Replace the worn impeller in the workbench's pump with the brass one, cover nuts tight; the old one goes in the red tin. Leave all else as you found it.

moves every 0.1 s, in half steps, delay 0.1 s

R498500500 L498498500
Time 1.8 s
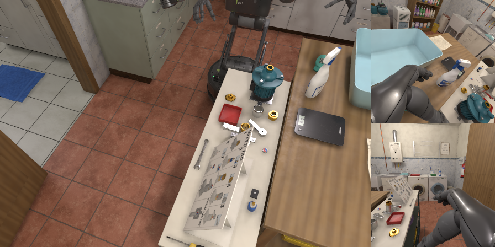C556 R521722568527566429436457436096t515488623i521606624m504606625r487607622l472604602e463741650 L677708548429555456437478574096t515512623i521394624m504394625r487393622l472396602e724718648

L498500500
R498502500e501498506 Le501494504
Re502492512 Le503486509
Re503486521 Le504478511
R498502502e502484525 Le506472513
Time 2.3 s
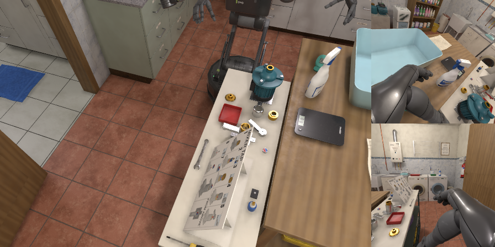C556 R521723568527566429436457436096t515488623i521606624m504606625r487607622l472604602e463741651 L677708548429555456437478574096t515512623i521394624m504394625r487393622l472396602e725717649

Re504480529 L498500500e505468517
Re505478531 Le505462517
Re505474531 Le507458519
Re505474531 Le505456519
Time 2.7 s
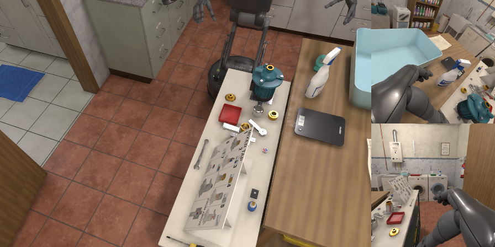C556 R521723568527565429436457436096t515488623i521606624m504606625r487607622l472604602e464737656 L677708548429555456437478574096t515512623i521394624m504394625r487393622l472396602e726711652

Re506474527 Le505458517
R498500500e506474525 Le506460515
Re506474525 Le506460513
Re507476521 L498498500e504462511
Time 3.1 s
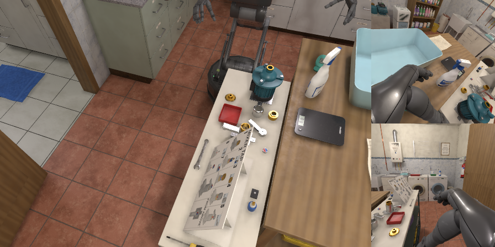C556 R521723568527566429436457436096t515488623i521606624m504606625r487607622l472604602e465732661 L677708548429555456437478574096t515512623i521394624m504394625r487393622l472396602e727703655

Re505480517 Le503468509
R498498500e504484513 Le503476507
Re503490507 L498496500
hold
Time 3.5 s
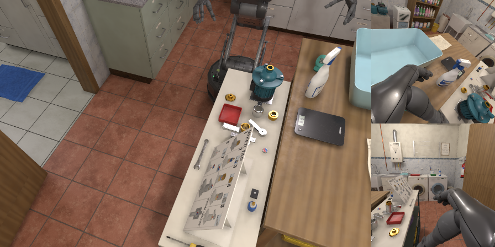C556 R521723568527566429436457436096t515488623i521606624m504606625r487607622l472604602e466728665 L678708548429555456437478574096t515512623i521394624m504394625r487393622l472396602e727697657

hold
hold
hold
hold
hold
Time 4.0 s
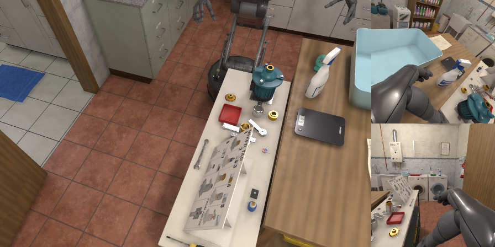C556 R521722568527566429436457436096t515488623i521606624m504606625r487607622l472604602e466728665 L678708548429555456437478574096t515512623i521394624m504394625r487393622l472396602e727697657

hold
Li501500500r500508501l500501501
Li502500500m501500500r500538496l502520507
Lm502500500r502562471l505552498
Li502500500r502552451l507561471
Lr503524452l505539452
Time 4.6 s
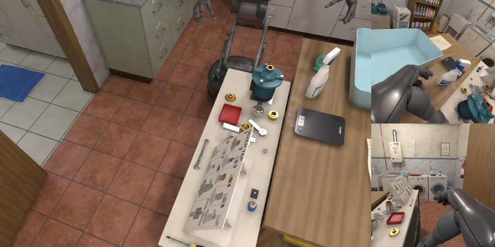C556 R521722568527566429436457436096t515488623i521606624m504606625r487607622l472604602e466728665 L678708548429555456437478574096t515512623i523395624m505394625r487436614l474422609e727697657

Ll502512465
Ll500500484
hold
Ll500499497
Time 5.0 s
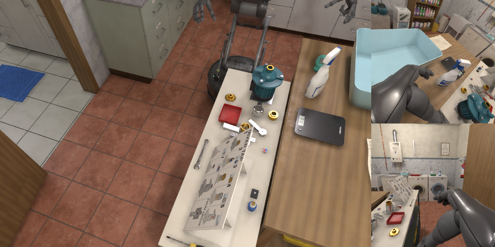C556 R521722568527566429436457436096t515488623i521606624m504606625r487607622l472604602e466728665 L678708548429555456437478574096t515512623i524395624m506394625r490460567l479462563e727697657

Ri501500500r500492501l500499501
Ri502500500m501500500r500462496l502480507
Rm502500500r502438471l505448498
Ri502500500m502500500r502448450l507439471
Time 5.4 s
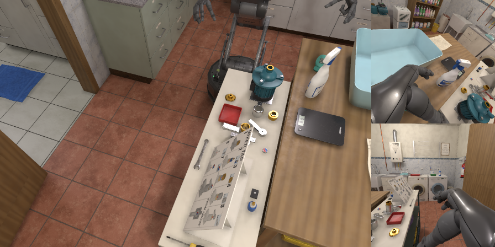C556 R521722568527566429436457436096t515488623i523605624m505606625r487579621l473590608e466728665 L678708548429555456437478574096t515512623i524395624m506394625r490460567l478461560e727697657

Rr503476452l505461452
Rl502488465
Rl500500484
hold
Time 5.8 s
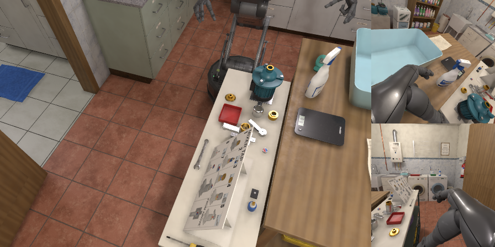C556 R521722568527566429436457436096t515488623i524605624m506606625r490540567l479538564e466728665 L678708548429555456437478574096t515512623i524395624m506394625r490460567l478461560e727697657

Rr500500499l500501497
R500502500500498498500
R506506501503496494500
R512510502505494493500
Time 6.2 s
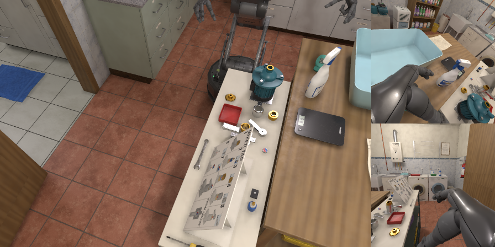C556 R521723568528565430436458436096t515488623i524605624m506606625r490540566l478539560e466728665 L678708548429555456437478574096t515512623i524395624m506394625r490460567l478461560e727697657

R520514503508492489500e498492500
R528518504510488485500e496488501
R533520507513486480500e496486501
R539524510516484476500e496490501 L496500499
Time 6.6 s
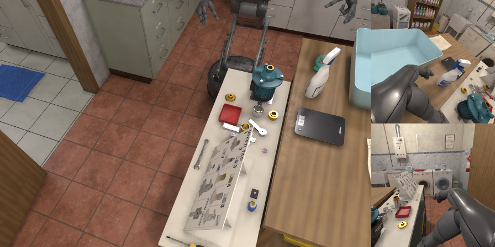C556 R526725569537567435437466430096t515488623i524605624m506606625r490540566l478539560e465727666 L678708548429555456437478574096t515512623i524395624m506394625r490460567l478461560e727696657

R546524515519482473500e496488501
R551528520521482469500e496486501
R555526525524482465500e495484503
R558524531527482460500e495482505
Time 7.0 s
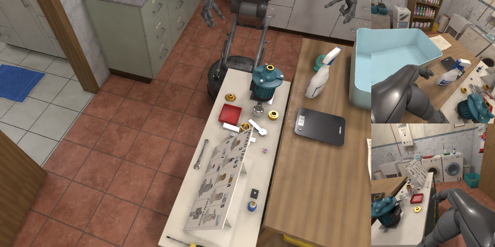C556 R536730573555566449441487420096t515488623i524605624m506606625r490540566l478539560e465725666 L677708548429555456437478574096t515512623i524395624m506394625r490460567l478461560e727697657

R561520536529482456500e495482505
R562516540532482450500e495482505
R562510544537484447500e495480505
R560502546539486443500e495478507
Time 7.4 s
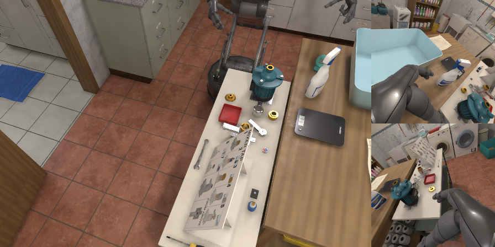C556 R549734581578554468452519414096t515488623i524605624m506606625r490540566l478539560e464721666 L677708548429555456437478574096t515512623i524395624m506394625r490460567l478461560e728696657

R557494548542490440500e497476506
R553484547545494436500e497478508
R550476544549498435500e495478507
R543466537551502431500e494478509
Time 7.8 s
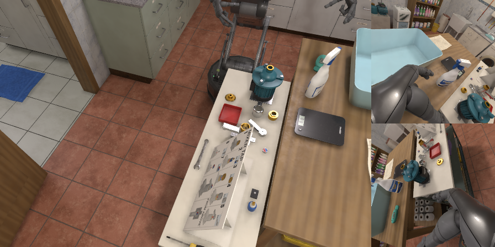C556 R561731591595526485472558423096t515488623i524605624m506606625r490540566l478539560e463717668 L677708548429555456437478574096t515512623i524395624m506394625r490460567l478461560e727697657

R534460530556506430500e494476509
R523452520558512426500e496476512
R513442508558516426500e499478508
R503434494558520426500e496480510
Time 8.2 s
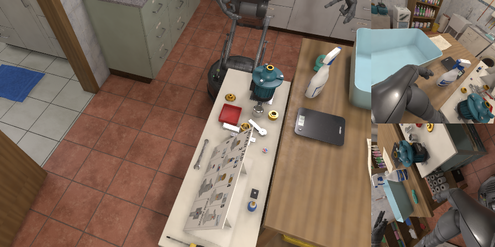C556 R567722596597487481503587451096t515488623i524605624m506606625r490540566l478539560e462713669 L677708548429555456437478574096t515512623i524395624m506394625r490460567l478461560e727697657

R491430482560522427500e499482506
R480430471563526425500e499480506
R471434463563528423500e499482506
R462442458563530425500e499482508
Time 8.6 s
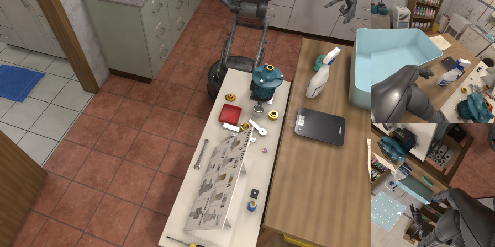C556 R565708592578457455541590484096t515488623i524605624m506606625r490540566l478539560e461709671 L677708548429555456437478574096t515512623i524395624m506394625r490460567l478461560e727697657

R453452454564530427500e498484510
R445464453564532427500e498484512
R441476452564534429500
R437488453564534431500
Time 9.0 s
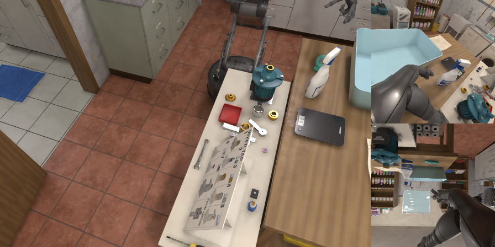C556 R555699582543453423578563505096t515488623i524605624m506606625r490540566l478539560e461705673 L677708548429555456437478574096t515512623i524395624m506394625r490460567l478461560e728696657

R434498457564534431500
R433510461563534433500
R436520468563534437500
R439528474560534439500e498484512
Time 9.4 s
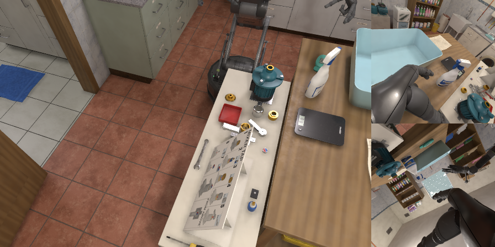C556 R542700573508480402598521504096t515488623i524605624m506606625r490540566l478539560e461703675 L677708548429555456437478574096t515512623i524395624m506394625r490460567l478461560e727696657

R442534483560534443500e500488510
R447540490557532446500
R452542496557532448500
R459546504552530452500
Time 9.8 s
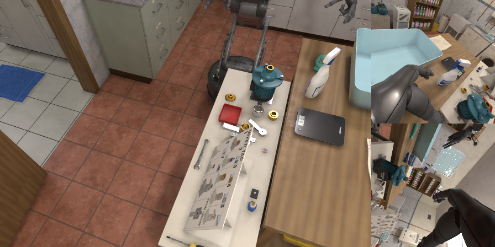C556 R531708570486520403598487484096t515488623i524605624m506606625r490540566l478539560e461700677 L677708548429555456437478574096t515512623i524395624m506394625r490460567l478461560e728696657

R466546509552528454500
R472544514547526457500
R477540517545526461500
R481538519542524466500
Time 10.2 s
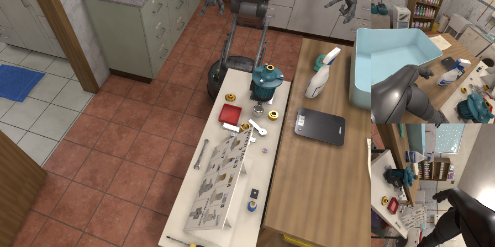C556 R525718572481555419586469459096t515488623i524605624m506606625r490540566l478539560e461698679 L677708548429555456437478574096t515512623i524395624m506394625r490460567l478461560e728696657

R486534522539520470500
R490530523535518473500
R493526521530516474500
R495522519528514478500
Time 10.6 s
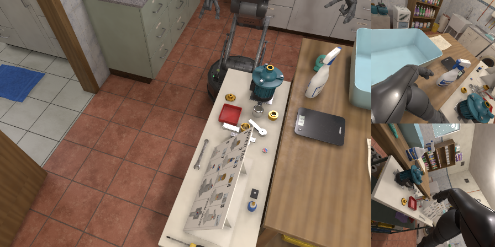C556 R523725578484577438573466440096t515488623i524605624m506606625r490540566l478539560e461697680 L677708548429555456437478574096t515512623i524395624m506394625r490460567l478461560e728696657

R495518517523512481500
R498514514519510485500e501492504
R498510510514508490500
R499506508511504494500
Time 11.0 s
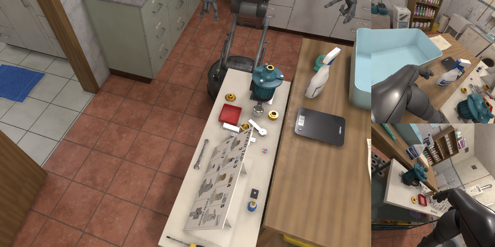C556 R522729581490586450564468430096t515488623i524605624m506606625r490540566l478539560e461697681 L677708548429555456437478574096t515512623i524395624m506394625r490460567l478461560e728696657

R497504504507502497500
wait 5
R496500497
hold
hold
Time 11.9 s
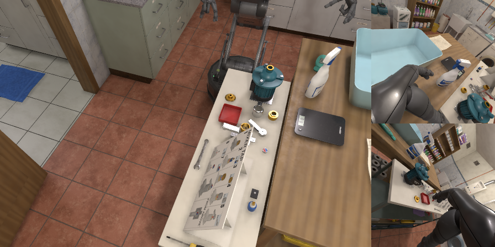C556 R522730582491588454563469428096t515488623i524605624m506606625r490540566l478539560e461696681 L677708548429555456437478574096t515512623i524395624m506394625r490460567l478461560e728696657

hold
Rt500504501i500493501m500496500 L464510496495502483500t500496501i500507501m500504500
Rt500509501i500488501m500491500 L424524494492506464500t500491501i500512501m500509500
Rt500511501i500486500m500488500 L380540491490514446500t500489501i500514500m500512500e503492393
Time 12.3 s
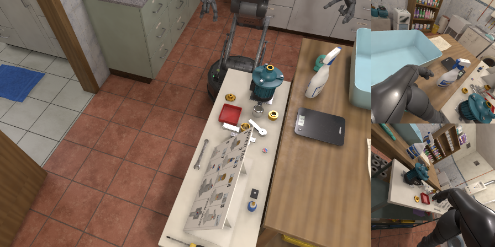C556 R522730582491588454563469428096t515490624i524600625m506604625r490540566l478539560e461696681 L674709548432558455436483575096t515510624i524400625m506396625r490460567l478461560e728696656

Rt500513500i500489500m500488500 L364546489494520438500t500487500i500511500m500512500e495510343
Rt500512500i500488500m500488500 L362546488500522439500t500488500i500512500m500512500
Rt500512500i500487500m500488500 L376542488505520444500t500488500i500513500m500512500
R500498498t500513500i500488500m500488500 L384542490506518446500t500487500i500512500m500512500
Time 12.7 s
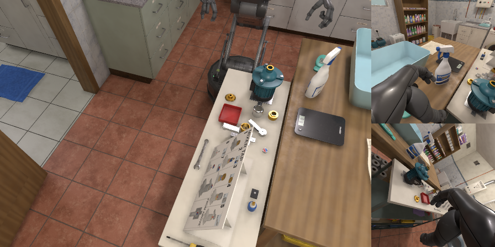C556 R522730582491588454563469428065t515506624i524584625m506588625r490540566l478539560e461696681 L651718546454579461444508583064t515494624i524416625m506412625r490460567l478461560e727697630

Rt500512500i500495500m500488500 L384544492503514444500t500488500i500512500m500512500e381574291
Rt500510500i500495500m500493500 L381542495495510442500t500490500i500512500m500512500e361546314
Rt500502500m500495500 L391534499486512447500t500491500i500505500m501512500e369522358
Rt500502500m500497500 L413528500482512461500t500491500i500504500m501505500e399518407
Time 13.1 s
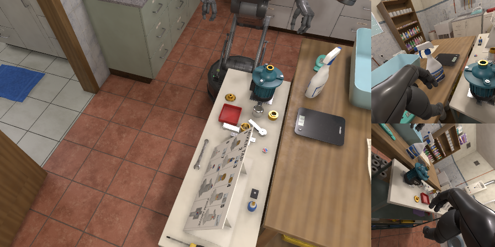C556 R522730582491588454563469428040t515520624i524574625m506575625r490540566l478539560e461696681 L631727544481592464458525587035t515480624i524432625m506428625r490460567l478461560e709710592

Rt500508498i499495499m500495498r500500499l501500499 L451518502485510477500t500497500m500504500
Rt500501500i500499500m500499500r499500500l501500500 Lt500496500
Rt500506499i500497499m500497499l500500499 Lt500494499i499504499m500505499r500500499l501500499
Rt500497501i500502501m500501501r500500501l500499500 Lt500498500i499500500m500501500l501500500
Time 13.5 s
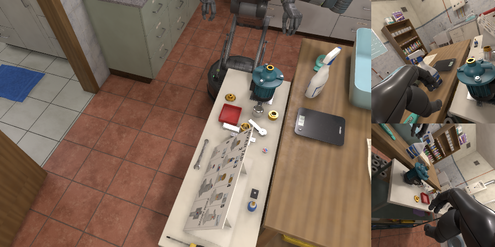C556 R522730582491588454563469428032t515523624i524570625m506571625r490540566l479539560e461697681 L622730544492590458467538586024t515473624i524434625m506434625r490460566l478461560e695712579

Rl500499500 Li500499500
Rl501500500
Rt500499500
R502498502
R501498504
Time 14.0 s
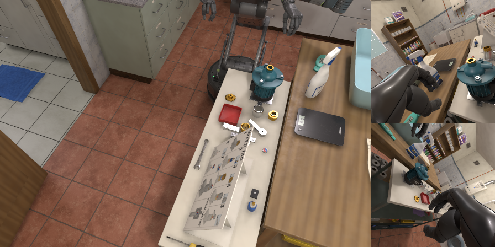C556 R522730582491588454563469428035t515522624i523572626m506572625r490540566l479539559e461696681 L623730544492590458467537587022t515472624i524434625m506434625r490460566l479461560e695712580

hold
hold
hold
hold
B501498502
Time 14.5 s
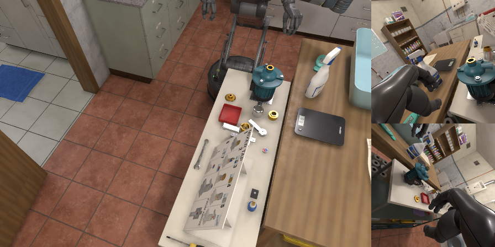C556 R522730582491588454563469428035t515522624i523572626m506572625r490540566l479539559e461697681 L623730544492590458467537587023t515472624i524434625m506434625r490460566l479461560e695712580

B504494507
B507488512
B510483517
B513478522
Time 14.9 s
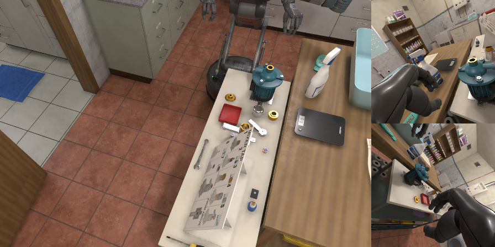C556 R521730580491588454564469430035t515522624i523572626m506572625r490540566l479539559e458697678 L623730544493590458465537586023t515472624i524434625m506434625r490460566l479461560e694712581

B516474527
B519470531
B522466536
B524461540
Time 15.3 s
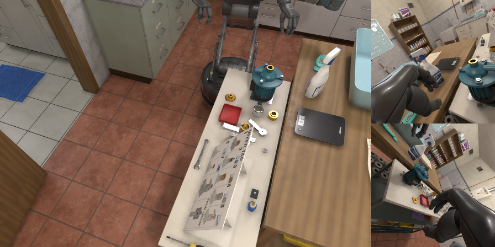C556 R515730572495588453570469435035t515522624i523572626m506572625r490540566l479539559e446697666 L620730544496590457458537583023t515472624i524434625m506434625r490460566l479461560e689712586

B526458544
B529454548
B532451552
L498500498 B534448555
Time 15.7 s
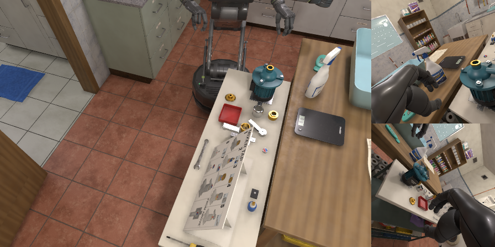C556 R508730557502588453577469445035t515522624i523572626m506572625r490540566l479539559e428697643 L615730543502590457448537577023t515472624i524434625m506434625r490460566l479461560e679712593

B536445558
B538442561
B540440564
B541438566
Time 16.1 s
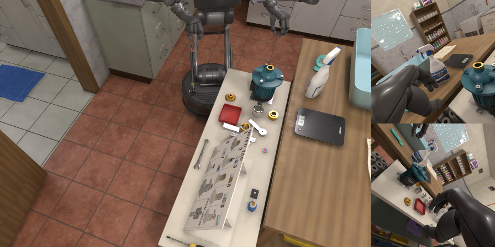C556 R502730537509588454586469459035t515522624i523572626m506572625r490540566l479539559e409697609 L610730541509590458435537567023t515472624i524434625m506434625r490460566l479461560e664712601

B542437567
B542436568
B543436568
B543435569
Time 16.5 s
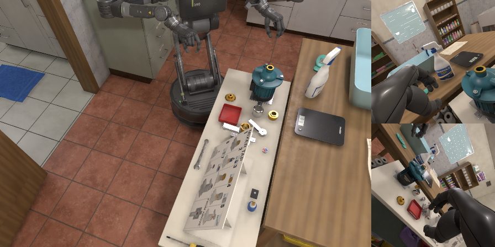C556 R499730513518588457592469476035t515522624i523572626m506572625r490540566l479539559e394697566 L604730538517590461424537553023t515472624i524434625m506434625r490460566l479461560e646712607

B544434570
B544434570
B544435569
B542437568
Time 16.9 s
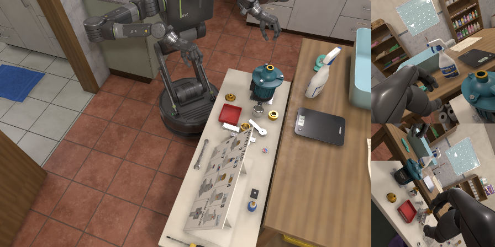C556 R501730488527588461595469495035t515522624i523572626m506572625r490540566l479539559e388697519 L599730534525590465415537537023t515472624i524434625m506434625r490460566l479461560e627712610

B542437567
B540439565
B539442562
B537444559
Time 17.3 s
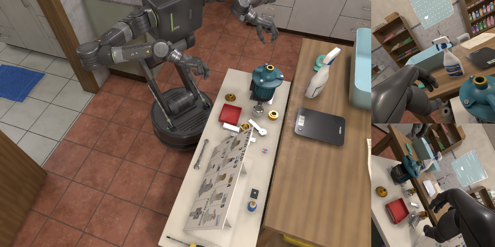C556 R507730465534588467594469513035t515522624i523572626m506572625r490540566l479539559e391697474 L595730528531590470409537520023t515472624i524434625m506434625r490460566l479461560e607712609

B535445557
B533448555
B531452551
B530455548
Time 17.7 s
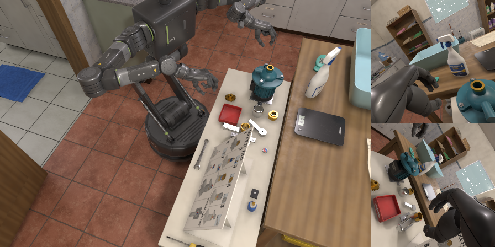C556 R516730447538588473591469528035t515522624i523572626m506572625r490540566l479539559e400697436 L592730523535590476407537505023t515472624i524434625m506434625r490460566l479461560e591712605

B526459543
R503498505500500500500 B524462540
B521466535
B518471530
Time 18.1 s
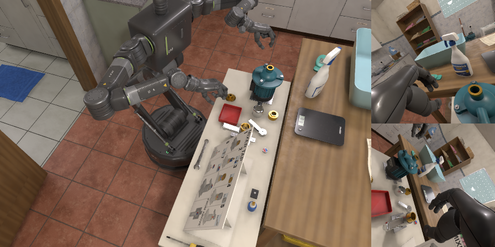C556 R526730435541588478587469539035t515522624i523572626m506572625r490540566l479539559e412697408 L592730520538590480407537494023t515472624i524434625m506434625r490460566l479461560e580712600

B515475526
B512479521
B509484516
B506489511
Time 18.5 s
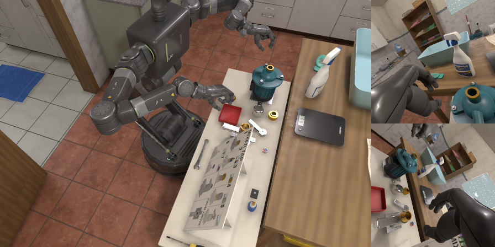C556 R531730427543588481584469545035t515522624i523572626m506572625r490540566l479539559e420697391 L591730517539590483408537487023t515472624i524434625m506434625r490460566l479461560e573712596

B504494506
hold
hold
hold
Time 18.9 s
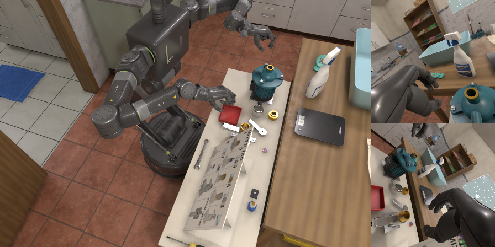C556 R532730426543588482583469546035t515522624i523572626m506572625r490540566l479539559e423697387 L591730516539590484408537486023t515472624i524434625m506434625r490460566l479461560e571712595

hold
hold
hold
L498502488512524500500t500499500i500501500m500501500
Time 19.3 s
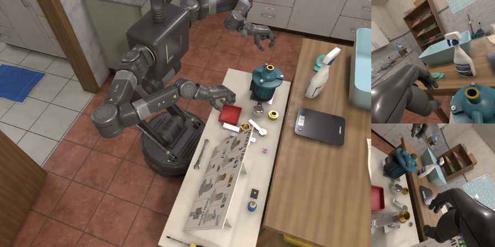C556 R532730426543588482583469546035t515522624i523572626m506572625r490540566l479539559e423697387 L591730517539590483408537486023t515472624i524434625m506434625r490460566l479461560e571712595

L496506477526550502500
L495512465536578500500
L492514458539596498500
L491516454539608496500
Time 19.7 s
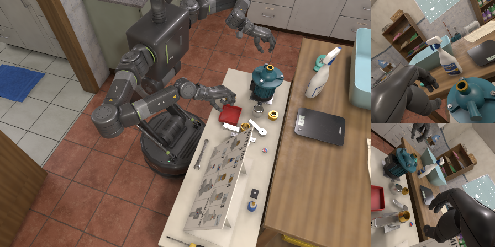C556 R532730426543588482583469546035t515522624i523572626m506572625r490540566l479539559e423697387 L590732512534593487410536523021t515471624i524435625m506435625r490460566l479461560e569711599

L491514452539610498500
L491514452536608500500e492482515
L493514452532608503500e505488493
L493514452530608505500e519494469
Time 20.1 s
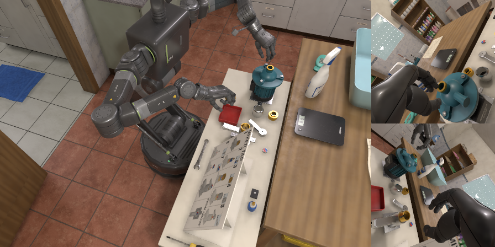C556 R532730427543588481583469546035t515522624i523572626m506572625r490540566l479539559e423697387 L588735503525596491448521583021t515471624i524435625m506435625r490460566l479461560e565709606

L493514452527608506500e531502444
L494512450523610506500
L492514450521612507500
L492518450521614509500
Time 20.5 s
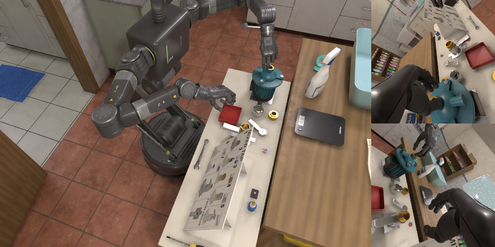C556 R532730426543588481583469546035t515522624i523572626m506572625r490540566l479539559e423697387 L587738495516599494515504599021t515471624i524435625m506435625r490460566l479461560e571708597

L490516450519616509500
L491514452515614510500
L491514454511606510500e514496348
L492512462509590509500
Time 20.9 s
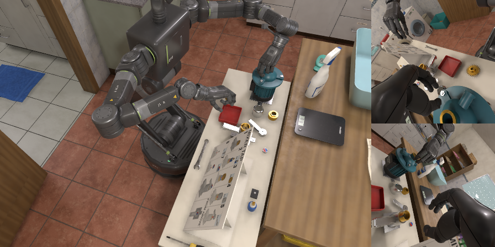C556 R533730426543588481583469546035t515522624i523572626m506572625r490540566l479539559e423697387 L586742485505600498577498563021t515471624i524435625m506435625r490460566l479461560e578711572

L494508473505570507500
L496504487503542505500
L499500496
hold
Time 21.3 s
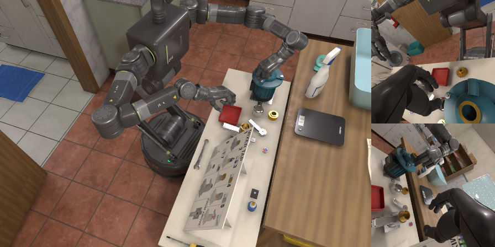C556 R532730426543588482583469546035t515522624i523572626m506572625r490540566l479539559e423697387 L584743480500600500596500527021t515471624i524435625m506435625r490460566l479461560e578710551

hold
hold
L500498502500500500500
L500500502
L500514512
